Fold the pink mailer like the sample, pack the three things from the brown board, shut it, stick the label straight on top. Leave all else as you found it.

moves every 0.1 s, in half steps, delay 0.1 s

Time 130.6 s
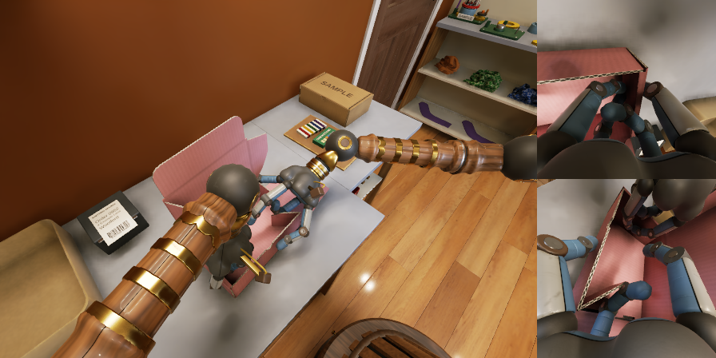C550 R495641332428545447442501581195t500425678i553500685m499639661r526500613e649602348 L467644302474596490507492401014t500521686i513499679m500487679r526499613e451557213

hold
Lt500504500i503500500m500497500r500502501
hold
Lt500504500
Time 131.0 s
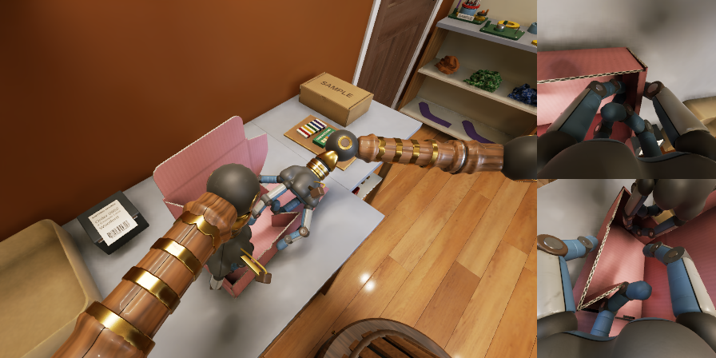C550 R495641332428545447441501581195t500425678i553500685m499639661r526500613e649602348 L467643302474596491507492401018t500524686i514500679m500486678r526500613e451557213

L503498500t500504500i503500500m500497500r500501501
Li503500500m500497500
Lt500502499i503500500m500497500r500499500
Lt500502499i503500500m500497500
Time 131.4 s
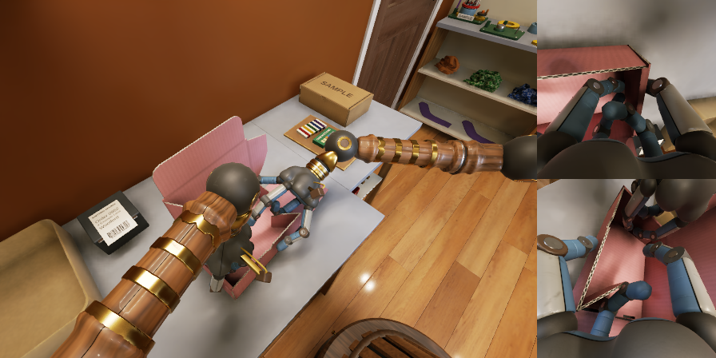C550 R495641331428545447441501581195t500425678i553500685m499639661r526500613e648602348 L468643303475596491508492401027t500530686i517500679m500483678r526501614e451557213

Lt500502499i503500500m500497500
Lt500502499i503500500m500497500
Lt500502499i503500500m500497500
Lt500502499i503500500m500497500
Lt500503499i503500500m500497500
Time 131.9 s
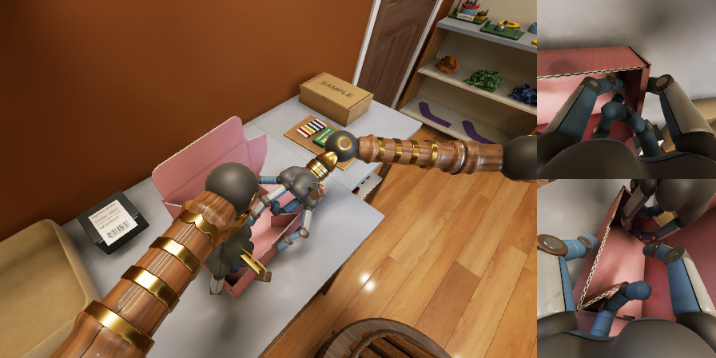C550 R495641331428545447441501581195t500425678i553500685m499639661r526500613e648602348 L468643303475596491508492401033t500532685i521500679m500479678r526500614e451557213

L501496499500500500500t500509498i507500500m500493500
L500478497507502493500t500510498i507500500m500493500
L500458492516502485500t500510498i507500500m500493500
L508446485518502484500t500509497i507500499m500493499
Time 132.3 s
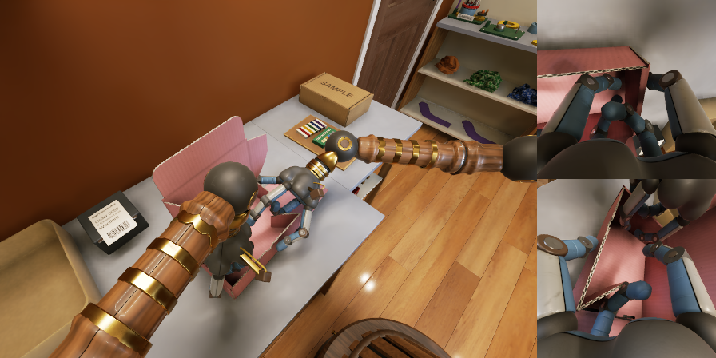C550 R495641332428545447441501581195t500425678i553500685m499639661r526500613e648602348 L468642303477597493507494400047t500540683i527500679m500474678r526500614e450557210

L514444479515504486500t500505497i507500499m500493499e493488442
L519442477513504488500i507500499m500492500e494486446
L521446478512502489500t500500499i509500500m500490501
L513468488i510500501m500489502
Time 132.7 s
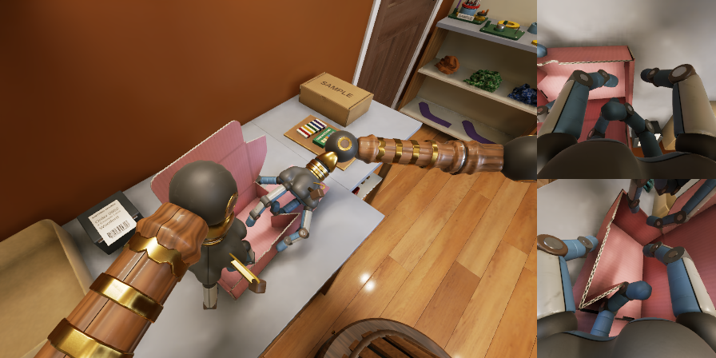C550 R495641331428545447441500581195t500425678i553500685m499639661r526500613e648602348 L471630299488599505505506400062t500548679i534500678m500466677r526500614e449555196

L504490496i511500501m500490501
L501500499499500499500
hold
Rt500501502i497500498 L501498499
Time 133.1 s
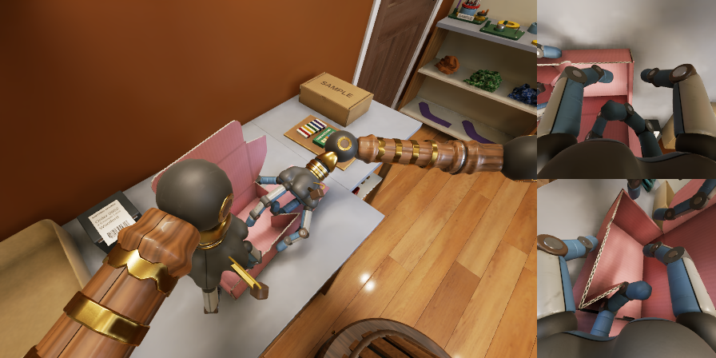C550 R495641331428545447441500581195t500425678i553500685m499639661r526500613e648602348 L472626298491599508505508400074t500547679i546500679m500454679r526500614e449554192

Ri493500501
Rt500503503i488500499
R501498499t500509502i489500499m501493505
Rt500515500i486500497m504494504
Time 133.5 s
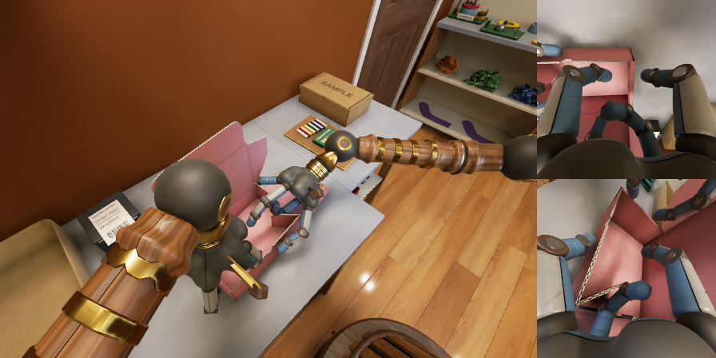C550 R495641331428545447441500581194t500420680i547500686m499633666r526500613e648602348 L472626298491599508505508400075t500547679i547500679m500453679r526500614e449554192

Rt500519497i488500497m505494504
Ri489500498
Rt500517496i489500498
hold
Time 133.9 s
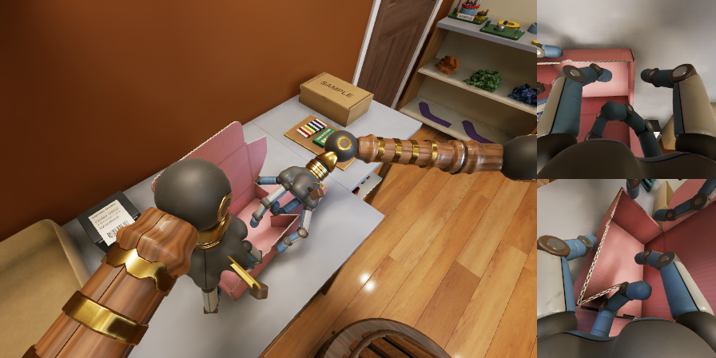C550 R495641331428545447441500581193t500423679i532500682m503635664r526500613e648602348 L472626298491599508505508400075t500547679i547500679m500453679r526500614e449554192

hold
hold
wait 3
R504498499
hold
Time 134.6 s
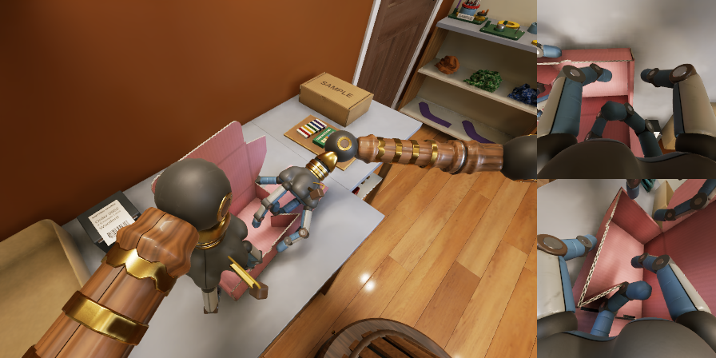C550 R495641331428545447441500581194t500423678i525500681m504636664r526500613e648602348 L472626298491599508505508400075t500547679i547500679m500453679r526500614e449554192

hold
hold
L511494498t500494500i495500500m500505500r461500554
L521488499501500499500t500488500i489500500m500511500r439500565
